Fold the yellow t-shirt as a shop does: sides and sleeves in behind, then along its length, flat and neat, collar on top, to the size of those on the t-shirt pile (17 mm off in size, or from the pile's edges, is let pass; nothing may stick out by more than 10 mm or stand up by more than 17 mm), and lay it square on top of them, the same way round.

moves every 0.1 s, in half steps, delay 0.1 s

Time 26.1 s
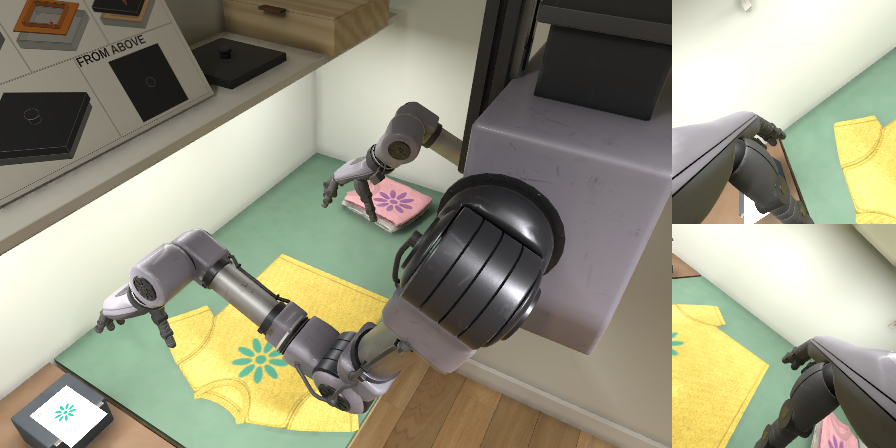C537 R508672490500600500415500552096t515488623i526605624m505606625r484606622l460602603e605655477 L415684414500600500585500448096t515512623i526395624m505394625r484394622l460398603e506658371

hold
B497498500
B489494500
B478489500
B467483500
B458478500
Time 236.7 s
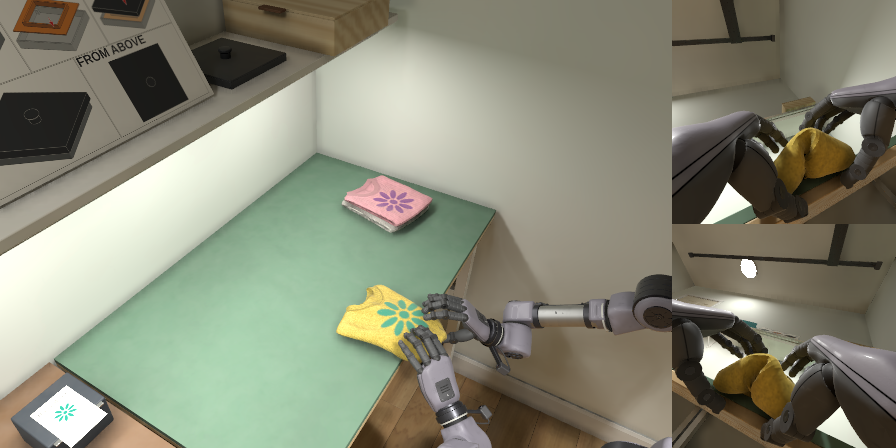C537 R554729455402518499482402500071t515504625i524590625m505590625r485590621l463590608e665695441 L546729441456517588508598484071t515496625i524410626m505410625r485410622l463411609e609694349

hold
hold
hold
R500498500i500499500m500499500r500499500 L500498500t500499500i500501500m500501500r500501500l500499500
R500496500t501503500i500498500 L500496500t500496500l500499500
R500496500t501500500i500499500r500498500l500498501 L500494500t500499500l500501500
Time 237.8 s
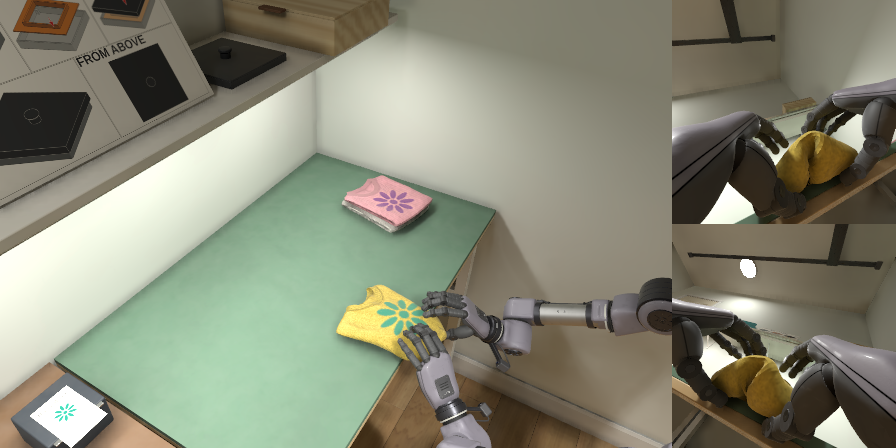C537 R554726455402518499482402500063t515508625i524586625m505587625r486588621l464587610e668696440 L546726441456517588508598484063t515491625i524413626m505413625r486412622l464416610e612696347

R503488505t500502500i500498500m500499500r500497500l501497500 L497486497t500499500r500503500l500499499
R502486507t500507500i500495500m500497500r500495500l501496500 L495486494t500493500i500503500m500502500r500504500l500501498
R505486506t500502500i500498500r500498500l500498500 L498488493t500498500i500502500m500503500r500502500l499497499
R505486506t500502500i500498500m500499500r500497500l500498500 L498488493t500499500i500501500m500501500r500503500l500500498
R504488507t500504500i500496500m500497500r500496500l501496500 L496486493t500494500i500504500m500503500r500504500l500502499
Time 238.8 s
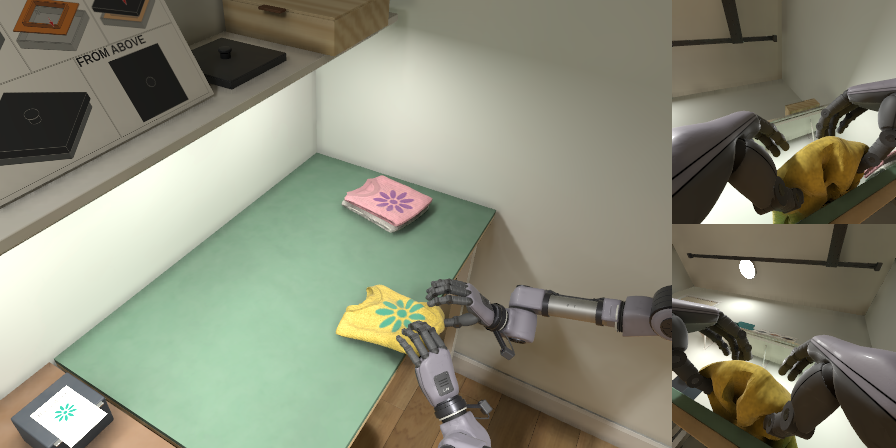C537 R556720458402518499482402499055t515512625i524581625m505582625r486582621l465582610e674699438 L544720437456517588508598484054t515486625i524418626m505417625r486420622l465419609e617699342

hold
R500498500
hold
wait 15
R502502501499500502500t500501500i500499500m500499500r500499500 L501502498502500501500t500499500i500501500m500502500r500501500l500502500
R503504503499500504500t500505500i500496500m500495500r500496500l501497500 L501504496504500501500t500497500i500502500m500501500r500504500l501504500
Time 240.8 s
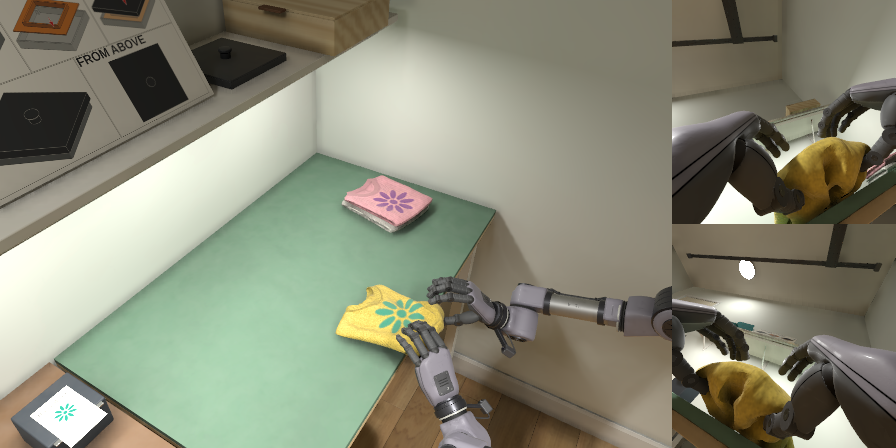C537 R557719459401517499483401500055t515512625i524581625m505582625r486581621l465582610e675699438 L544719437456517588507599485054t515488625i524419626m505419625r486419622l465419609e617699342

R503504503501500504500i500495500r500495500 L499504498504500501500t500487498i500506499m500503499r501506500l501505500
R502504501501500504500t500505500i500495500m500495500r500495500l501497500 L499504498504500501500t500498500i500503500m500503500r500502500l500502500
R502506501501500504500t500504500i500496500m500496500r500496500l501497500 L501506498503500503500t500497500i500504500m500505500r500503500l501503500
R502508501501500504500t500503499i500498500m500499500r500495500l501495500 L501506498505500504500t500498500i500504500m500504500r500504500l501504500
R502506501498500506500t500512498i500494499m500497499r501494500l502493500 L501506498t500496500i500505500m500505500r500505500l501505500
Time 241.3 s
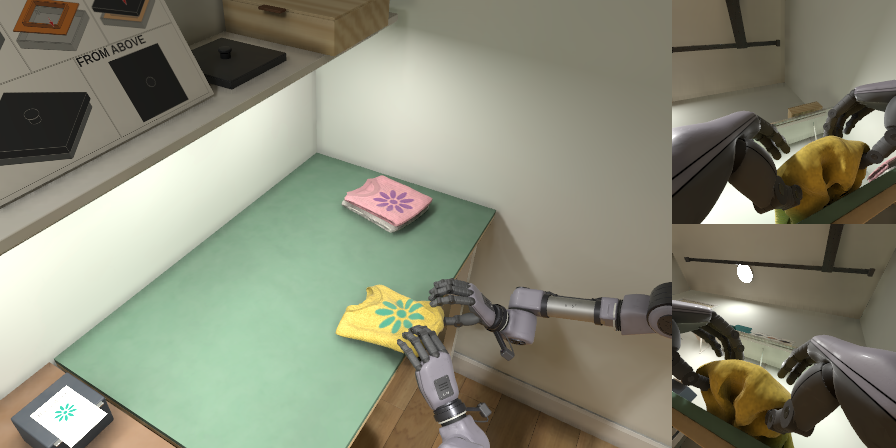C537 R557720459401513500487401499042t515518625i523575625m505575625r487575622l466576610e673698440 L544720436456512589505599489042t515482624i523424625m505424625r487424622l466425609e614698343

R502506501498500506500t500502500i500497500m500497500r500498500l500500499 L501508498504500501500t500496500i500505500m500505500r500505500l501505500
R501506498501500504500t500503500i500495500m500495500r500497500l500499500 L501506498506500502500t500497500i500504500m500505500r500505500l501504500
R500506500501500504500t500502501i500497501r500496500l501497500 L500506500t500496500i500505500m500505500r500505500l501504500
R500506500i500496500m500495500l501495500 L500506500501500502500t500496500i500505500m500505500r500504500l501503500
R502506501t500504500i500495500m500495500r500495500l501496500 L500506500t500496500i500505500m500505500r500504500l501504500
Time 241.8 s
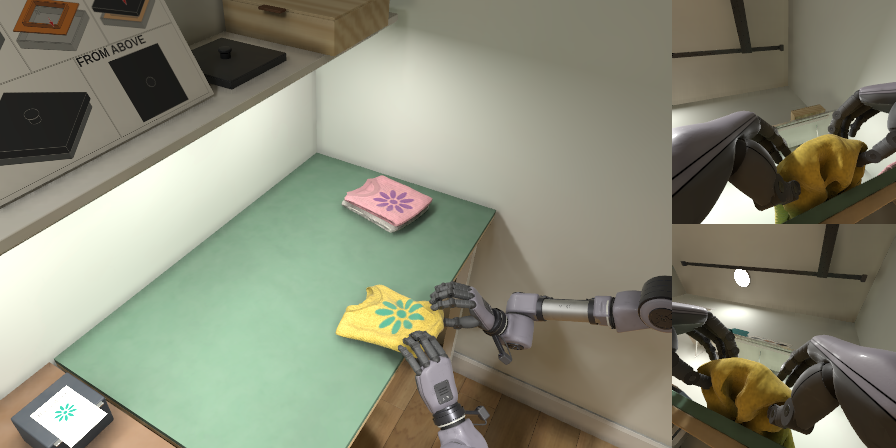C537 R557722459400508500492400500031t515524624i522569626m505570625r487569622l467572610e669696442 L544722436455509589504600492031t515477624i522431625m505431625r487431622l467431609e611696345

R502506501t500505500m500495500l501495500 L500506500t500496500m500504500r500503500
R500506500t500507498i500496499m500499499r500495500l501494500 L500506500t500496500i500504500m500504500r500504500l501504500
R500504500t501518495i499491498m500496499r500495500l501493500 L500504500t500496500
R500504500t502527490i499486496m500493498l501495500 L500504500t500496500i500504500m500504500r500504500l501504500
Rt502524491i499487496m500493498 L501504498t500496500
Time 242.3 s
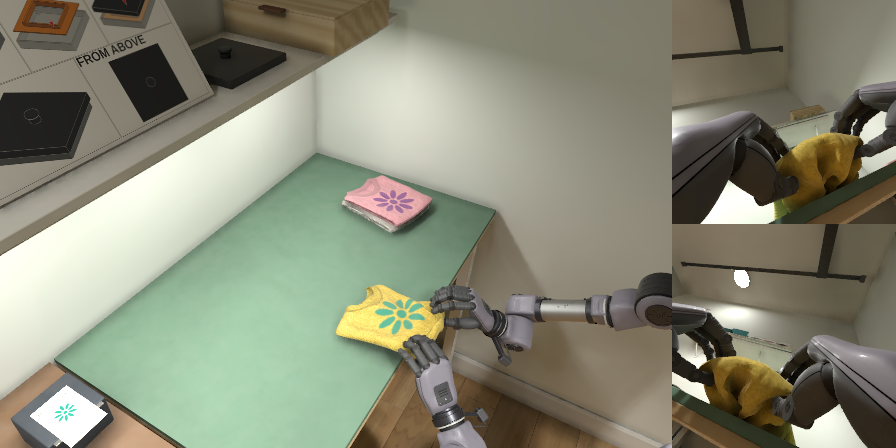C537 R558723459400508500492400500011t516537622i522561624m505564624r488562622l469563609e668695443 L544723436455509589503600492019t515471624i522437625m505437625r488437622l468436609e609695346

R500504500t502517493i499490496m500494498r500497500l501497500 L500504500t500491497i500505498m500503499r500505500l501505500
R500504500i499489496r500497500 L500506500t502480493i499511496m500506498r501506500l501506500
R500506500t502516493i499488496m500495499r500497500l501497500 L500506500t503472488i499515494m500508496
R500506500i499487496m500494499r500497500 L500504500t503478491i499512496m500507498
R500504500t502517492m500494498l500498500 L500502500m500506498
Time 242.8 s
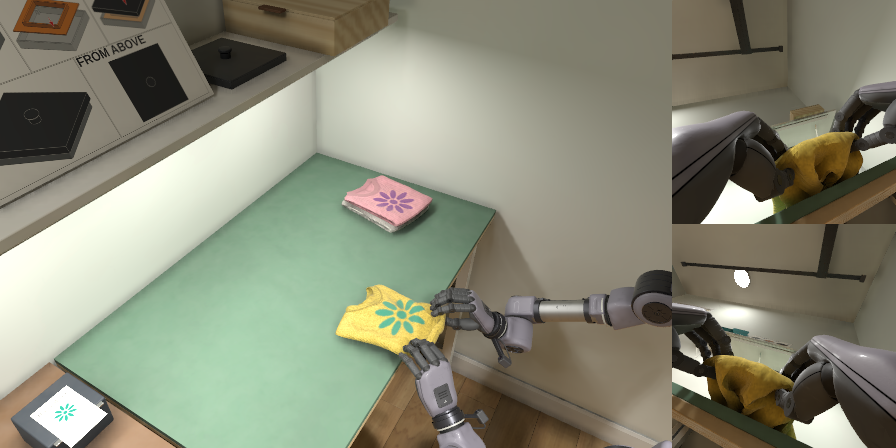C537 R558725459400509500491400500002t516543621i522559624m505560624r488558622l469559609e666694444 L544725436455509589503600492003t515460622i521443624m505442624r488444622l470443609e607694347

Ri499486495m500493498r500497500l500498500 L500502500t503479491i499512496r500502500l500501500
Rt503518492i499485495 Lt503478490i499514495m500507497r500503500l500502500
Rl500498500 Lm500508497
Rt503519491m500493497r500498500 Li499515495r500503500l500502500
Rt503520491i499484494l500498500 Lt503477489m500508497
Rm500493497r500498500 Li499515494m500508497l500501500
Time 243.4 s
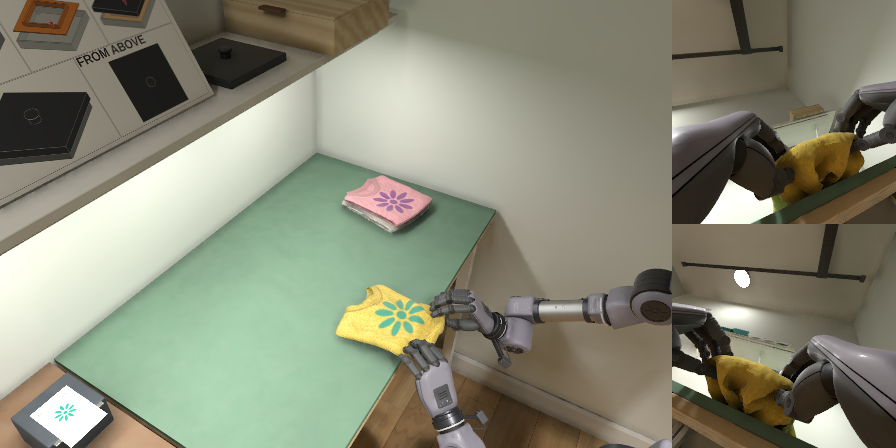C537 R558725459400508500492400500001t516543622i521559625m505559624r489555622l470555610e665694444 L544725436455509589503600492003t515461623i521443625m505443625r489447622l470446609e607693348

Lt503476489i499515494m500508497r500502499l500501500
Rt503521490m500492497 Ll500501500
Lm500509497l500501500
Rl500499500 Lt503475489i499516494l500501500
Rr500499499 Lr500502500
Lm500509496l500501500
R499496502501500498500 L498496499t503474488i499517493r500503500l500502500
R498494501r500499500 L498494501499500498500m500510496
R498490501499498496500 L498490501497500497500
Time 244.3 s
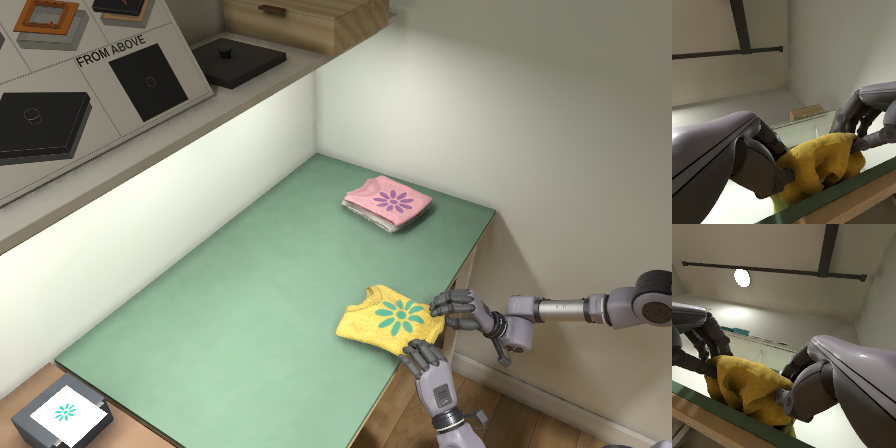C537 R558724459400509500491400500001t516543622i521559625m505559625r489554621l470554609e666694444 L544724436455509589504600492003t515461623i521443625m505443625r489448622l471448609e607694347

R497486503500498494500 L495484503495502496500
R496480507500498492500 L493480502492502498500t503473488
R496474507500498492500 L491476502490502497500
R494470507501498490500 L491472502491502495500
R494470507500498487500 L491468502491502495500i499518493r500502499
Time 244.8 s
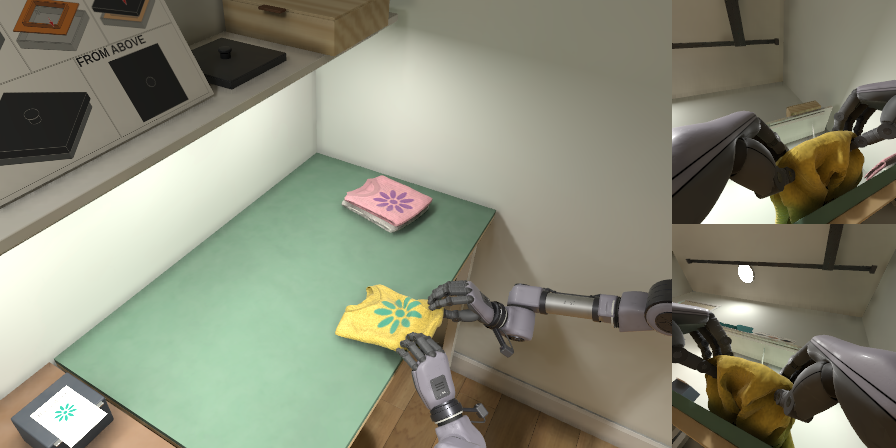C537 R557719460401516497484401499001t516543622i521559625m505559625r489554622l470554609e673698441 L542719437457516589507599485003t515461623i521443626m505444626r489449622l471449609e614698343

R496468507500498487500i499483493 L491468502489502495500
R496468505501498490500 L491468503489502495500l500501500
R497466503501498490500 L493468502489502495500t503472487m500510495
R497466503500498487500 L495466503489504495500r500502499
R497466503500496487500 L498466501489504495500
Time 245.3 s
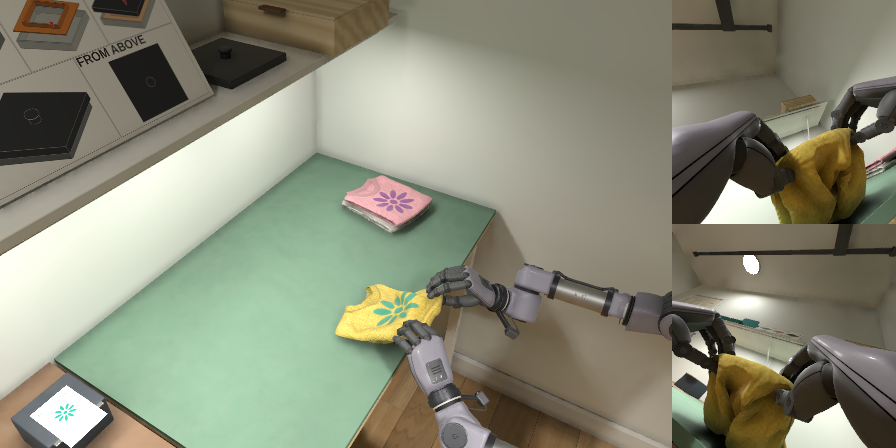C537 R555711462404527495473404499001t516543622i521559625m505559625r489554622l470554609e679701437 L540711437461527588511596475003t515461624i521444626m505444626r489449622l471450609e619700339

R497464503502496488500 L497464503489504495500
R498462501502496486500 L497462503487504494500m500510496
R498462501502496486500 L498462501487504496500
R498460501502496486500 L498460499487504496500
R496460501500494485500 L498460501487506494500
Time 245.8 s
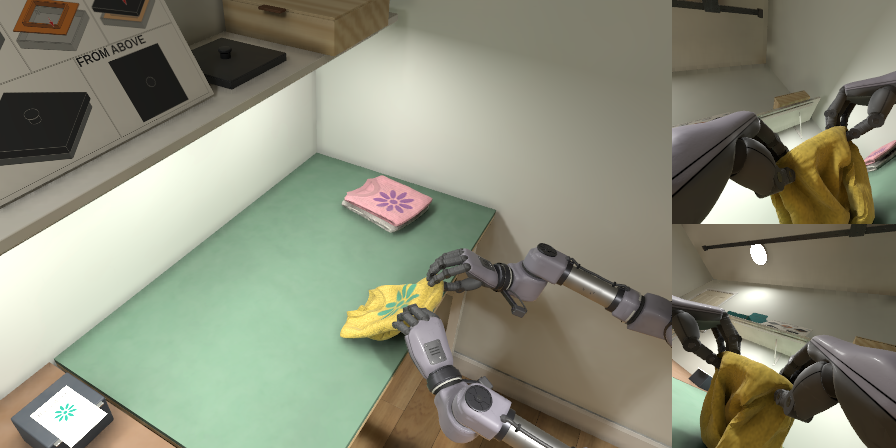C537 R555702462408539492462408496001t516543622i521559625m505559625r489554622l470554609e680702432 L540702437466539586514592464002t515461624i521444626m505444626r489450622l471450609e624701341

R497460503500494485500 L497460503487506494500r500502500
R497460503502494486500 L497460503487506496500
R498460501502494486500 L498462501487506496500
R498466501502494486500 L496466499487506496500
R499466502502494488500 L498466499487506496500
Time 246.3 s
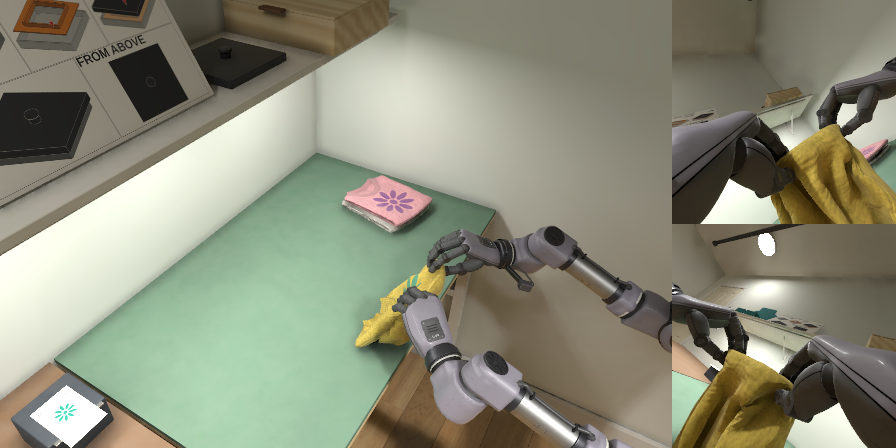C537 R554691463415552486449414492001t516543622i521559625m505558625r489554622l470554609e673700429 L539691438473551582516586451002t515462624i521444626m505445626r489450622l471450609e623700347

R500468500503494490500 L499470502488506497500
R502472499503494490500r500499500 L504472501490508497500
R506474495501492490500 L507472496490508497500
R509474492501492490500 L509474492490506497500
R512476493503494490500 L512476493490506497500
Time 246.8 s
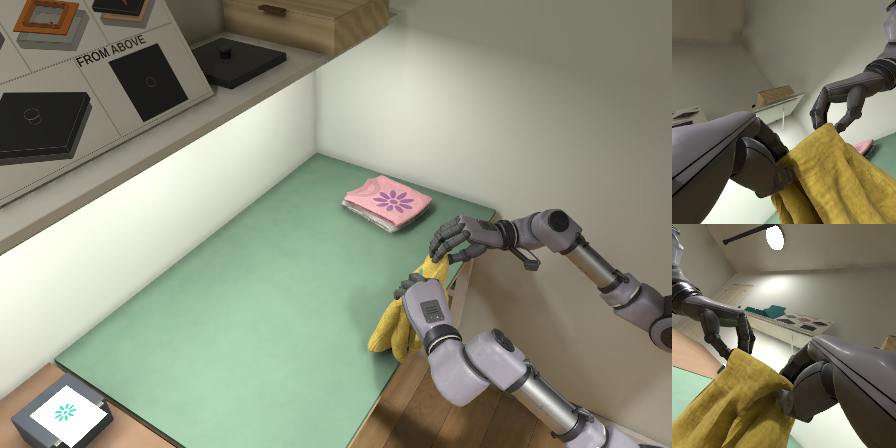C537 R555684462421559482443419487001t516543622i521559625m505558625r489553622l470554609e670699430 L540684437480559578515581443002t515462624i521444626m505445626r489450622l471450609e621698350

R515478490503494490500 L515480490490506497500
R518480489502494492500 L516480488492506498500i499518493
R520482489502494492500 L518482489492506500500
R517486491502496494500 L517486491494504500500
R512488493501496496500 L515490492496504499500t503471486m500510495r500502499l500501500
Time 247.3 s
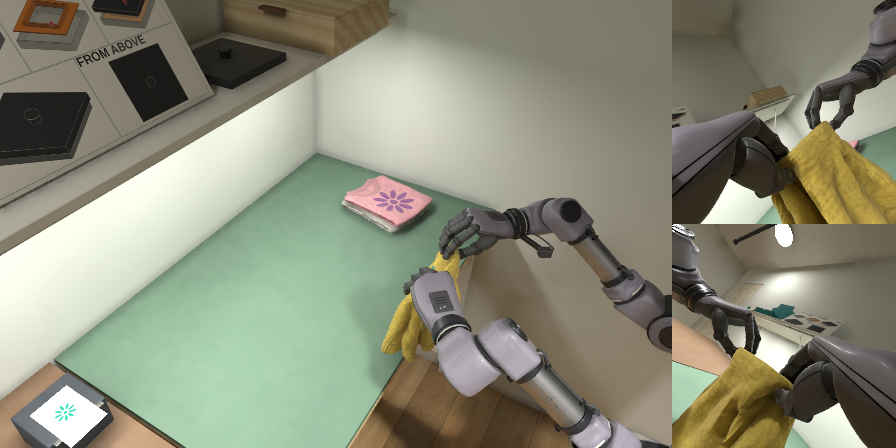C537 R561678459427565480437424482001t516543622i521559625m505558625r489553622l470554609e668698430 L545678434485566574513576436002t515462624i521445626m505445626r489450622l471450609e621698352

R511492493501496496500 L511492493
R506494495 L506494495498502499500
R503498497 L502498499498502499500
hold
hold
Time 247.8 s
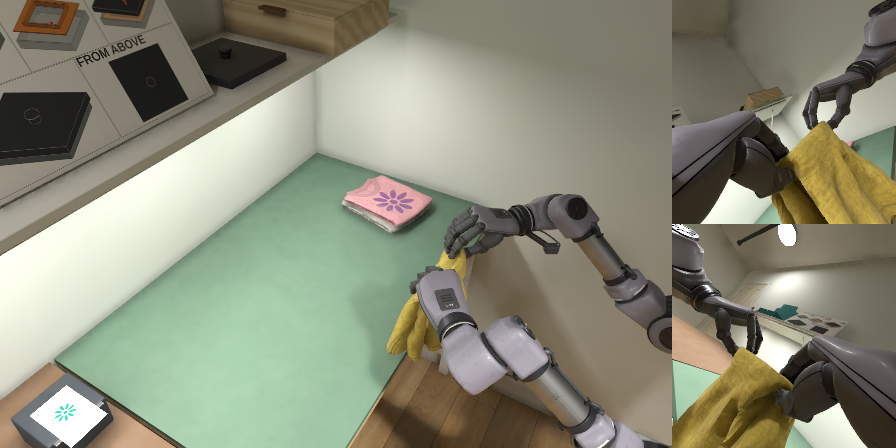C537 R562677458428567479436426481001t516543622i521559625m505558625r489553622l470554609e668698430 L547677433486567573512574434002t515462624i521445626m505445626r489451622l472451609e621698352

hold
hold
hold
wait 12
R502500499 L502500499
R505500497500498500500 L506500495
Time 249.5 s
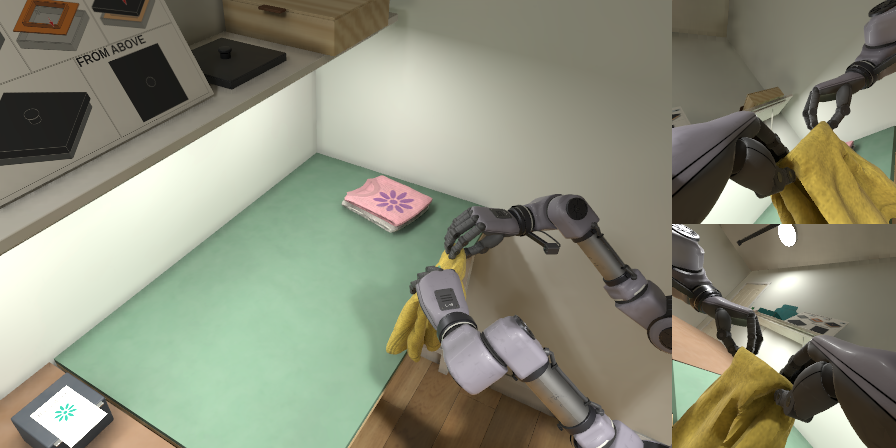C537 R562677458428567479436425481001t516543622i521559625m505558625r489553622l470554609e668698430 L547677433487567573512574434002t515462624i521445626m505445626r489451622l472451609e620698352

R510502495 L511502493502502501500
R515502492499498502500 L515504492
R520506487497496503500 L519506487502504501500
R524510488 L521510485504504499500
R522514490499498502500 L520514487
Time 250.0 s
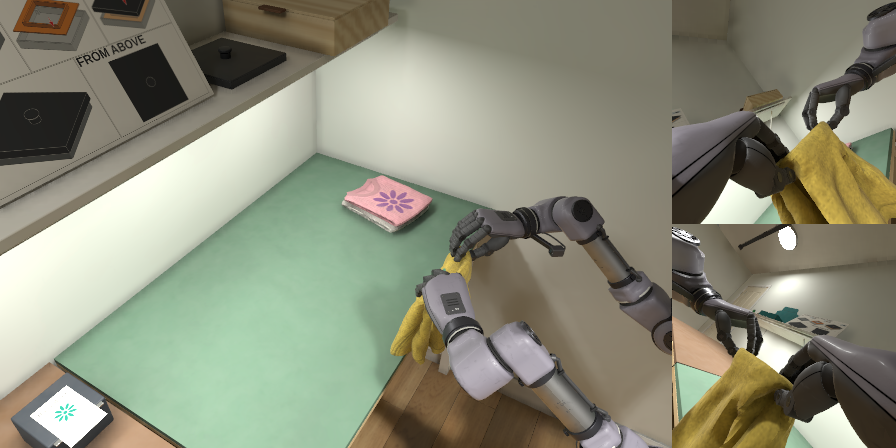C537 R565678456428566477437425480001t516543622i521559625m505558625r489553622l470554609e671699429 L550678431487566574511575435002t515462624i521445626m505445626r489451622l472451609e623699349

R517516491499498502500 L517516491502502501500
R510520495499498502500 L510518495
R505526497 L503524497
R501532498 L501532498
R500536500500502500500 L501536498500498500500
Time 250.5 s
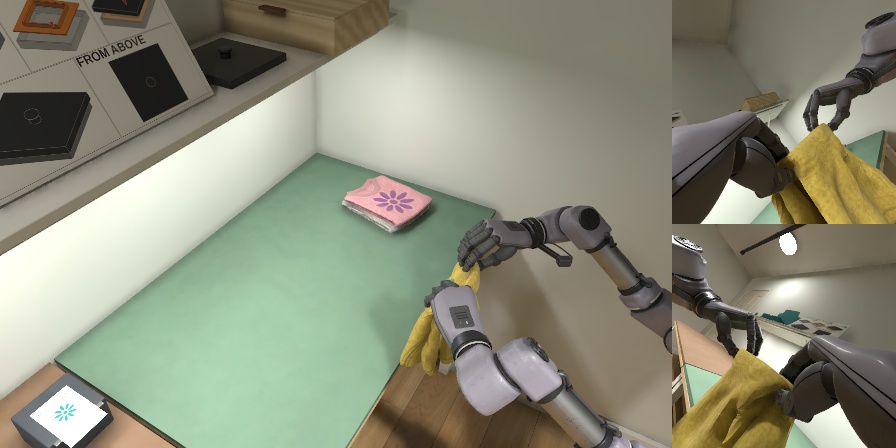C537 R569683454427564476439423480001t516543622i521559625m505558625r489553622l470554609e677702427 L554683429488565576510576436002t515462624i521445626m505445626r489451622l472451609e627701345

R500538500500504500500 L500540500500496500500
R500538500500504500500 L502540501500496500500
R500536500500504500500 L500534500500496500500
R498530501501504498500 L498530501500496500500
R493526504501504496500 L492526506498496499500
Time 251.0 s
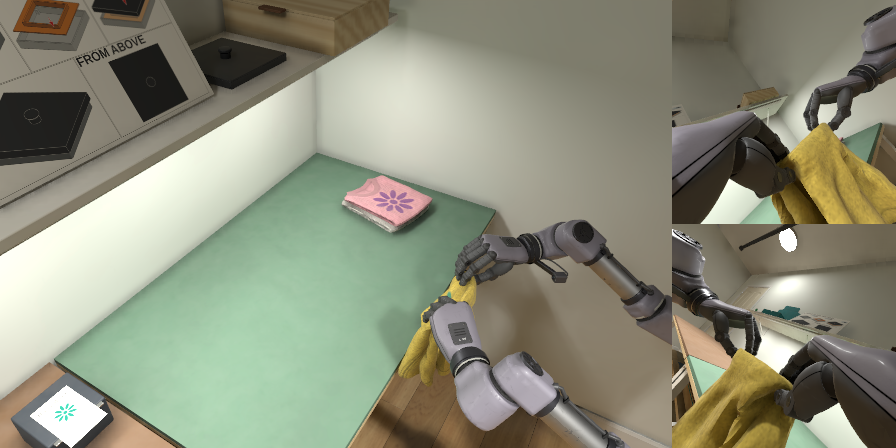C537 R569693454427564478438423482001t516543622i521559625m505558625r489553622l470554609e681703425 L554693429486564575511576437002t515462624i521445626m505445626r489451622l472451609e631703343

R485524508501504496500 L485524510494496498500
R477522514502504492500 L477520514492496500500
R472518517503504490500 L472520517490496499500
R468516518503504490500 L469516520490494499500
R468514518503504490500 L469514520488494497500
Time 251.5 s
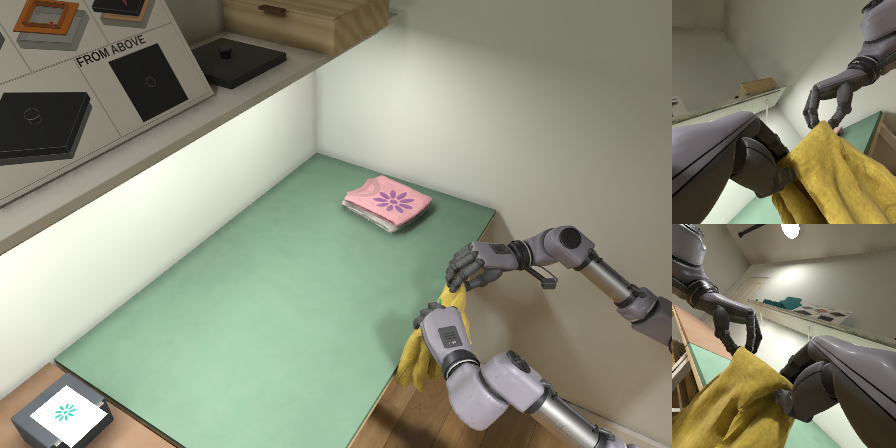C537 R565700456429568482434427483001t516543622i521558625m505558625r489553622l470554609e677702425 L549700431484568571514573433002t515462624i521445626m505445626r489451622l472451609e629701346

R474510517503504490500 L474510517490496497500
R480506513502504492500 L479506515492498498500
R485504508502504494500 L487504509494498498500
R490504505501502496500 L490504505
hold
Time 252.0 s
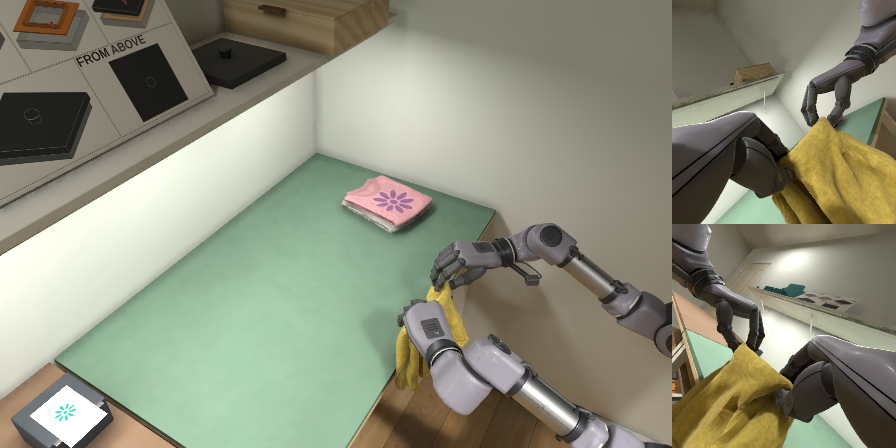C537 R558702460434574485428432484001t516542622i521558625m505558625r489553622l470554609e670699427 L543703436484574565518567428002t515462624i521445626m505445626r489451622l472451609e624699352

R499500502
hold
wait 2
B503500500
B513500500
B527500500
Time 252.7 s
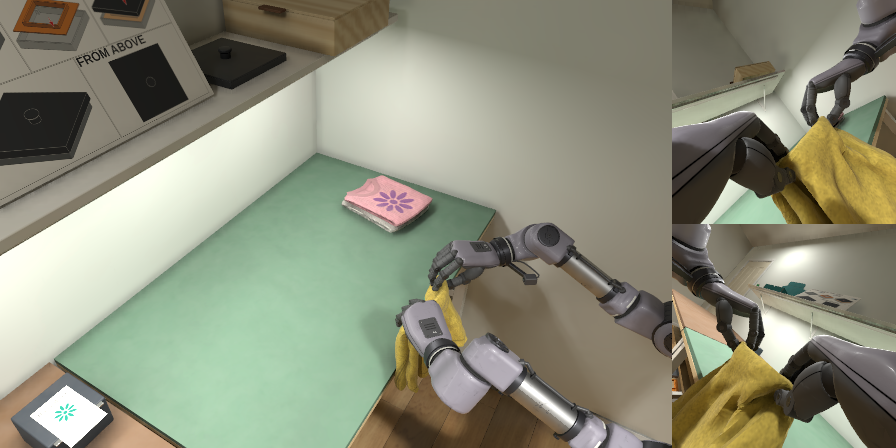C537 R557703461435574486427433484001t516542622i521558625m505558625r489553622l470554609e668699428 L542703436484574565519567428002t515462624i521445626m505445626r489451622l472451609e622699353

B537500500
B534500500
B521500500
L508504494498500499500
hold
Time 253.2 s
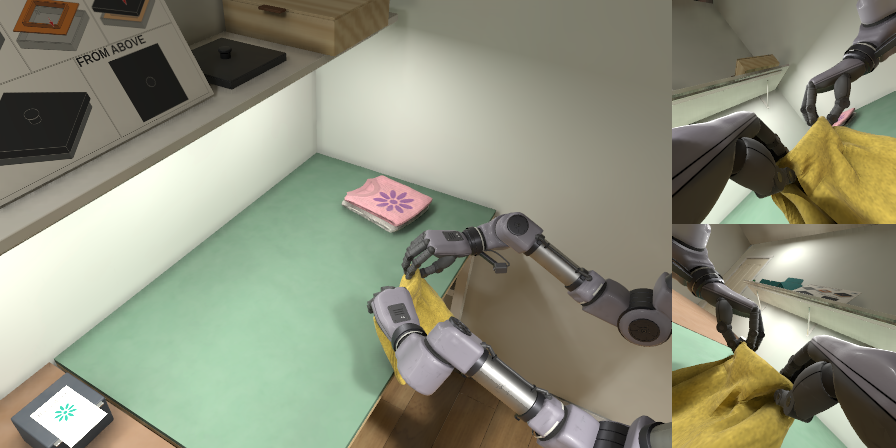C537 R543702469434574486428433484001t516543622i521558625m505558625r489553622l470554609e656699435 L528702444483574565518567428002t515462624i521445626m505445626r489451622l472451609e610698360

hold
hold
hold
hold
hold
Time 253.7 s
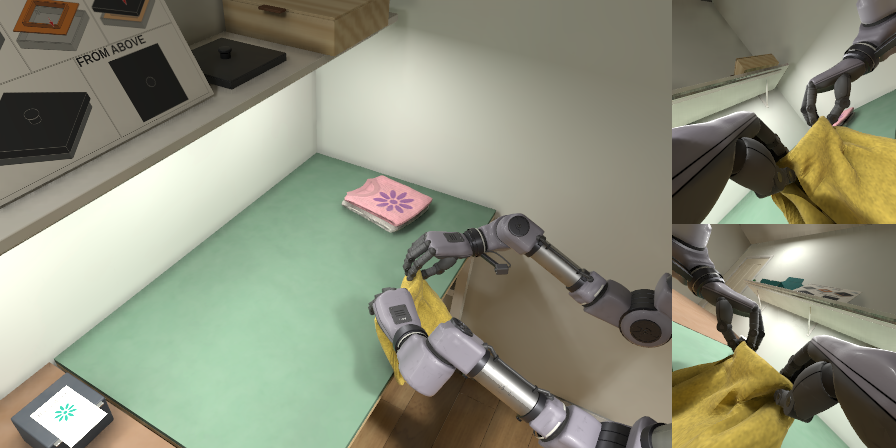C537 R545703468435574486428433484001t516542622i521558625m505558625r489553622l470554609e657699435 L529702444483574565518567428002t515462624i521445626m505445626r489451622l472451609e611698360

hold
R498500501501500498500 L498500501
R495502503 L495502503498500499500
R490504505501500496500 L489504507494498498500
R485508510502502492500 L485508510490498497500
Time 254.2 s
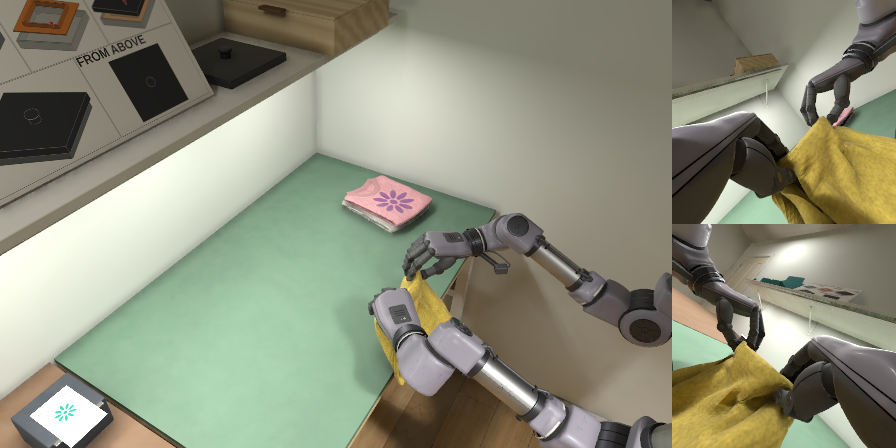C537 R544703469435575486427434484001t516542622i521558625m505558625r489553622l470554609e655698435 L529703444484575564519566427002t515462624i521445626m505445626r489451622l472451609e610698361

R480510513502502488500 L479510515488498497500
R475512513502502486500 L476512516487498496500
R472514517503502484500 L474514517486498498500
R472516517503502484500 L473516519484498497500
R473518515505502485500 L474518517485498495500
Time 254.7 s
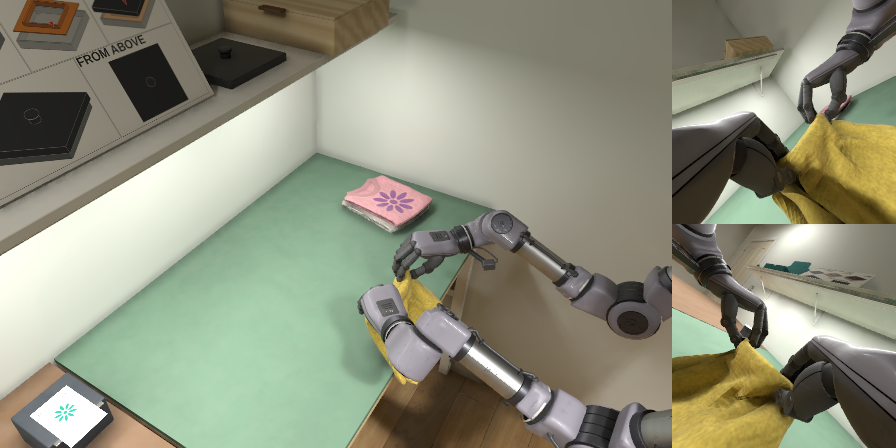C537 R539706472444582488420442484001t516542622i521558625m505558625r489553622l470554609e649695437 L524706447485582556522558421002t515462624i521445626m505445626r489451622l472451609e605695366

R473520515505504485500 L474518517485498495500
R475520513503504484500 L477520514486498498500
R478520512502502486500 L479520515486498498500
R480520513504500487500 L479522515487498496500
R480522513504502487500 L480522513487498496500
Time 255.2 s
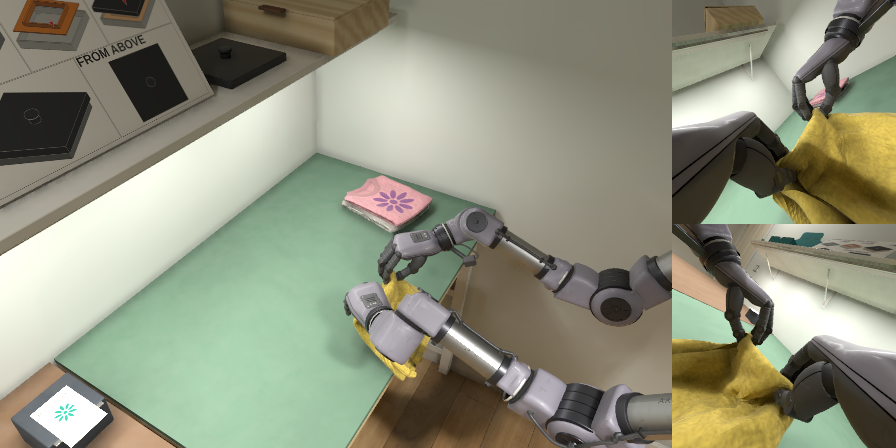C537 R532712476455589491412455484001t516542622i521558625m505558625r489553622l470554609e640689441 L517712451487589544525546415002t515462624i521445626m505445626r489451622l472451609e598689372

R480522511504502487500 L482522511487498496500
R483524509502502486500 L484522512487498496500
R485522508502502488500 L484522512488498497500
R485520508503500490500 L487522509490498499500
R490518505502500492500 L490518505492500500500
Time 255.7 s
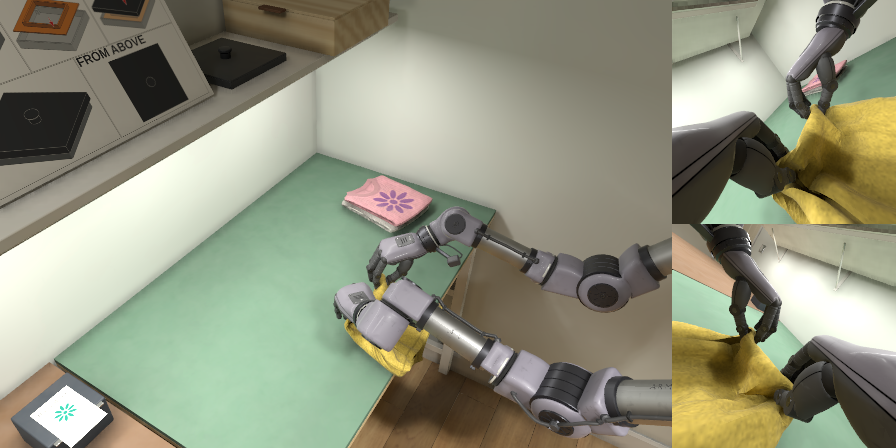C537 R528718479467594494407466485001t516542622i521558625m505558625r489553622l470554609e633683444 L513718454490594533528534410002t515462624i521445626m505445625r489451622l472451609e592682377

R494514505502500494500 L493514504494500498500
R495510503501500496500 L495510503
L498506501498500499500
L498502499498500499500
R500500500
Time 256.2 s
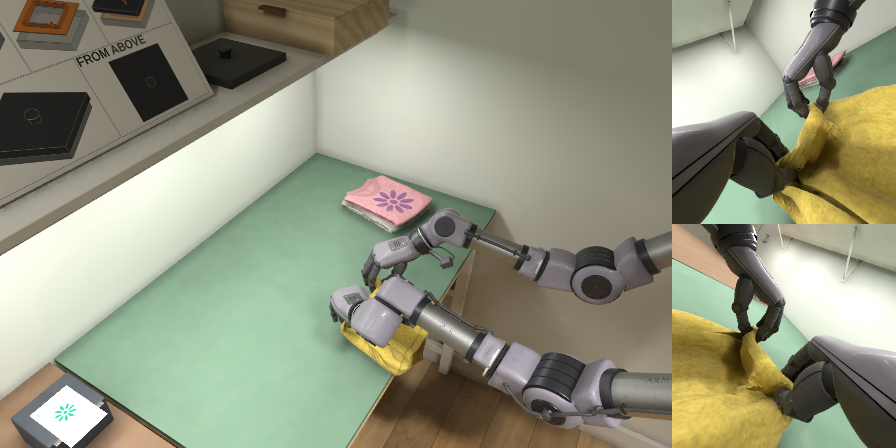C537 R526722480471596495406471484001t516542622i521558625m505558625r489553622l470554609e630680446 L511722455491595529529530409002t515462624i521445626m505445625r489451622l472451609e589679379

hold
hold
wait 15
R499502502501502498500 L499502502498500499500
R498506501501502496500 L498506501496498499500
R496508501502502494500 L498508501496498501500
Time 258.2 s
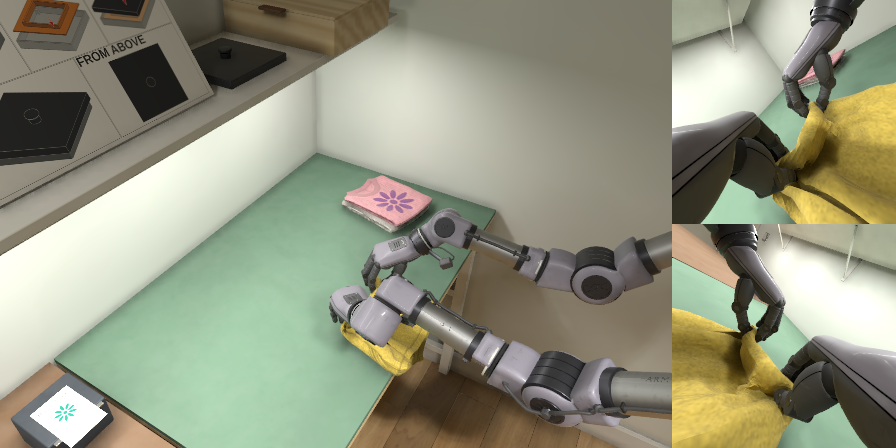C537 R526722480472596495405472485001t516542622i521558625m505558625r489553622l470554609e630680445 L511722455492596527529528409002t515462624i521445626m505445625r489451622l472451609e589679379

R496510501502502494500 L497510503494498498500
R498510501500502494500 L497510503494498498500
R498508501i499484494 L497508503496498499500t503471487
R493502502501502498500t501515494i499488496m500495498r500502500l500502500 L496504505498498499500t502478491i499512494m500506497r500498500l499497500
R491500502501504498500t500502500i500496499m500499500r500505500l499505500 L496500507498496499500t501490497i500505497m500502498r500495500l499494500
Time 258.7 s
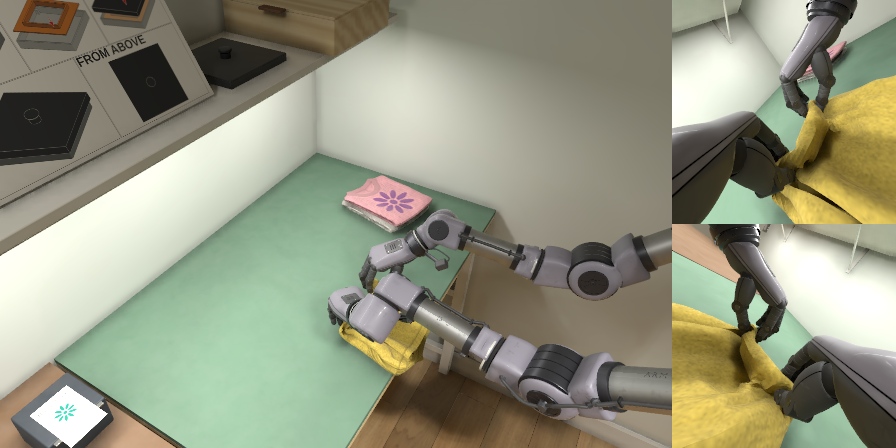C537 R525725480476597496404476486001t516542622i521558625m505558625r489553622l470554609e628677446 L510725456492597523531524408002t515462624i521445626m505445626r489451622l472451609e588676381

R489498501500504500500t499489503i500504500m500505501r499507499l499507500 L493496508500496500500t500503500i500497499m500496500r499493500l498491500
R491498502500504500500t499492502i500501499m500501500r500505500 L494496507500496500500t500501501i500499500m500499500r499494499
R493498502500504500500t499488502i500505500m500504500r499506500l499506500 L496498505500496500500t499505501i500497500m500497500r499493500l499493500
R493498502500506500500t500493501i500501500m500501500r500502500l500502500 L496498507500494500500r500496500l499497500
R493498502t500494500i500504500m500504500r500505500l499504500 L494498507t499506499i501495499m500495499r499494500l499495500
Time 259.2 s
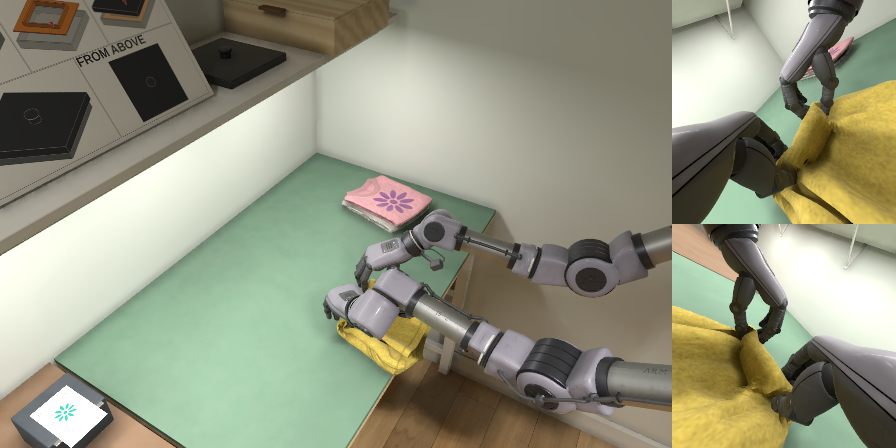C537 R523724481476597497403476490014t515532625i522562625m505561625r488561622l469562609e626675446 L509724458492597523535524409009t515465625i521441626m505441626r488442622l469441609e587675382

R493498502500504500500t500499500i500501500m500501500r500502500l500501500 L494500505500496500500t500501500i500500499m500500499r500499500l500499500
R493498502t500498500i500504500m500504500r500505500l499504500 L495498503t500502500i500498500m500498500r500497500l499497500
R496500501t500499500i500502500m500502500r500502500l500502500 L497498503i500498500m500498500r500498500
R495498503t500496500i500505500m500505500r500505500l499505500 L494498505501500502500t500505500i501494501m500494501r499494500l499494500
R490498505501500502500t500499500i500501500m500501500r500501500l500501500 L490498505t500501499i500499500m500499500r500499500l500499500
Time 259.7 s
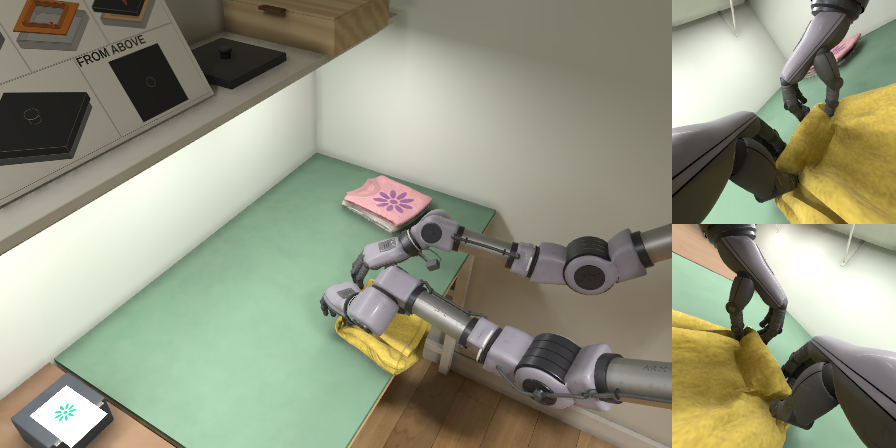C537 R521724481476597498403476492022t515528625i522565625m505566625r488566621l468566610e625674446 L507724459491597522537524410016t515469625i522438625m505438625r488437622l469437609e586673383

R487496509t500496500i500504500m500503500r500504500l499504500 L488496507502500501500t500503499i500497500m500497500r500497500l499497500
R485496508499500502500t500499500i500501500m500501500r500501500l500501500 L485494510t500501500i500499500m500499500r500499500l500499500
R483492509499500504500t500496500i500504500m500504500r500504500l499504500 L484494512504500501500t500504500i500496500m500495500r500496500l499496500
R482492511500500506500t500499500i500501500m500501500r500501500l500501500 L482492511506500502500t500502500i500498500m500498500r500498500l500498500
R481492513500500506500t500496500i500504500m500504500r500504500l499504500 L480492511506500502500t500505500i500496500m500495500r500496500l499496500
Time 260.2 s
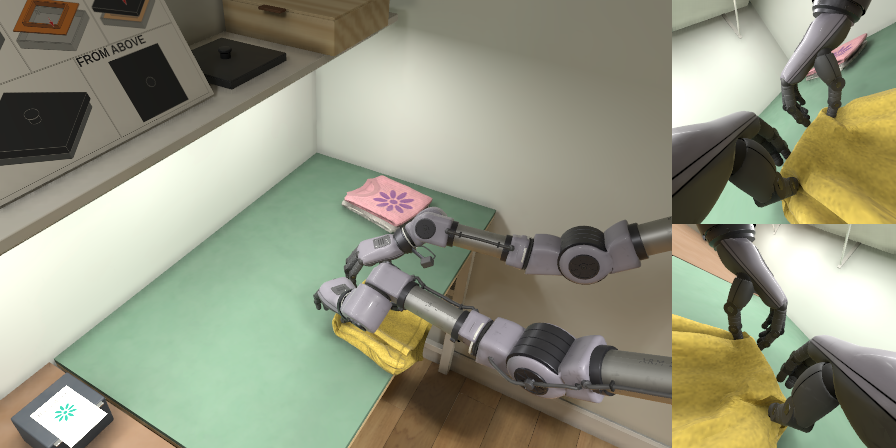C537 R517722483474596498404473492030t515524625i523570625m505570625r487570622l467570610e622669449 L503722462490596525537527411025t515473624i522433625m505433625r487433622l468432609e582668384

R481492513498500506500t500499500i500501500m500501500r500501500l500501500 L480490511505500504500t500501500i500499500m500499500r500499500l500499500
R481486515498498508500t500496500i500504500m500504500r500504500l499504500 L480488511505502504500t500504500i500496500m500496500r500496500l499496500
R485486514500498508500t500499500i500501500m500501500r500501500l500501500 L481486507508502502500t500501500i500498500m500499500r500498500l500498500
R491484510500498508500t500496500i500504500m500504500r500504500l499504500 L487482502508502502500t500505500i500495500m500496500r500495500l499495500
R498478506500496508500t500499500i500501500m500501500r500501500l500501500 L494480498508504502500t500502500i500499500m500499500r500499500l500499500
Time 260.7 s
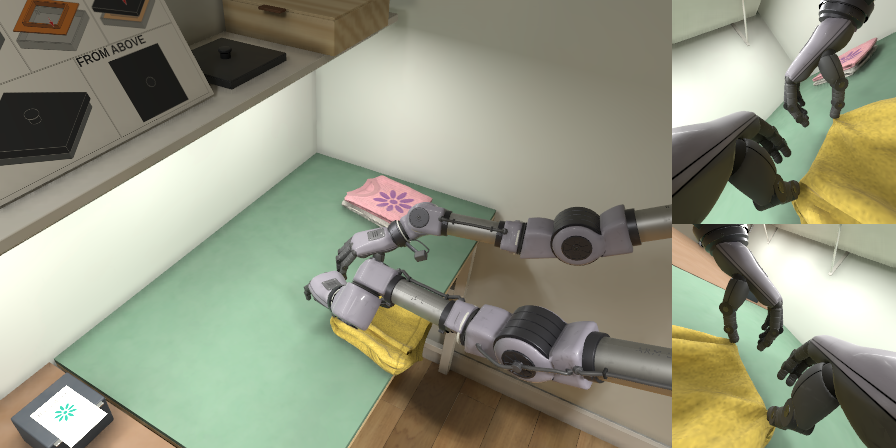C537 R512719487467594497406467492037t515521625i523573625m505573625r487574622l466574610e618662454 L498719464488594531535533412033t515477624i523429625m505429625r487429622l467428609e576659385

R507470506500496508500t500496500i500504500m500504500r500504500l499504500 L498472493508504502500t500505500i500496500m500496500r500496500l499496500
R510460507500494508500t500499500i500501500m500501500r500501500l500501500 L495460488508506502500t500501500i500499500m500499500r500499500l500499500
R512456510498494508500t500496500i500504500m500504500r500504500l499504500 L496456484507506504500t500504500i500496500m500495500r500496500l499496500
R511454512498494506500t500499500i500501500m500501500r500501500l500501500 L496454484507506504500t500501500i500499500m500499500r500499500l500499500
R517458513499494504500t500496500i500504500m500504500r500504500l499503500 L499458481504506501500t500505500i500496500m500496500r500496500l499496500
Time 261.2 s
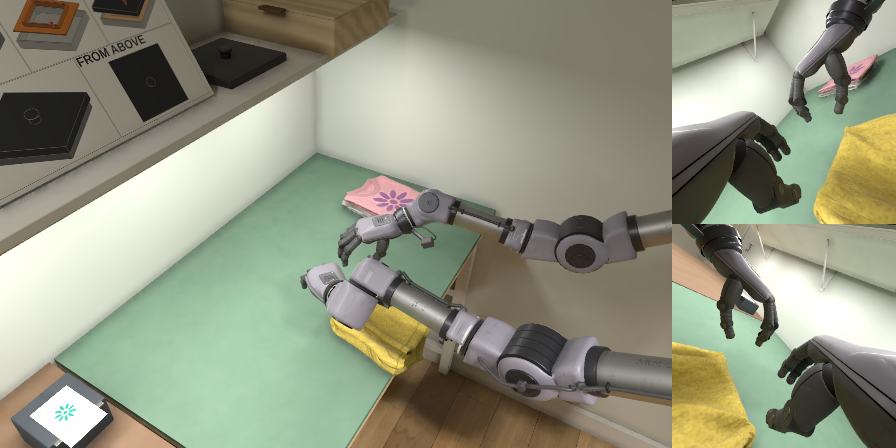C537 R514709489460592494409460487045t515517625i523577625m505577625r486578622l465578610e622667455 L497709462486592537530540413042t515481624i523425625m505424625r487424622l466424609e577666382

R521460513499494502500t500499500i500501500m500501500r500501500l500500499 L497458476502506499500t500501500i500499500m500499500r500499500l500499500
R526460512499494502500t500495500i500504500m500504500r500504500l499503500 L499460468502506499500t500505500i500496500m500496500r500496500l499496500
R531460514499494502500t500499500i500501500m500501500r500501500l500501500 L503460463502508501500t500501500i500499500m500499500r500499500l500499500
R535464515499494502500t500497500i500503500m500503500r500503500l499503500 L507466462t500504500i500496500m500496500r500496500l499496500
R538466513500494500500i500501500m500501500r500501500l500501500 L505466464500506500500t501501500i500499500m500499500r500499500l500499500
